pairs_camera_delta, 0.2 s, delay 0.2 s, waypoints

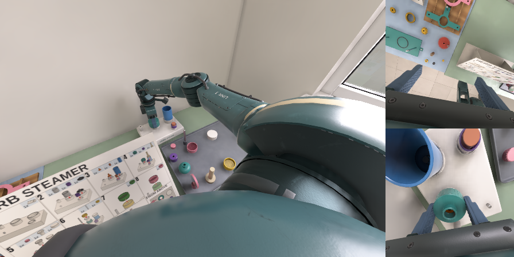R -221 -39 728, -2 70 72, 39 67 -64, 58. L -547 122 80, 0 70 72, 73 -49 48, 110. Base. Head -43 46. Camera 576, 0 -70 -72

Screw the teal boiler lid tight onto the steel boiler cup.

R: position x=+2 y=+1 z=+1 rotation rx=-0.7 ry=+22.9 rz=+23.3 grip=-3 | L: position x=+0 y=-1 z=+0 | base forward=+0 left=+0 turn_left=+0.0 | head pan=+0.3 tilt=-0.1
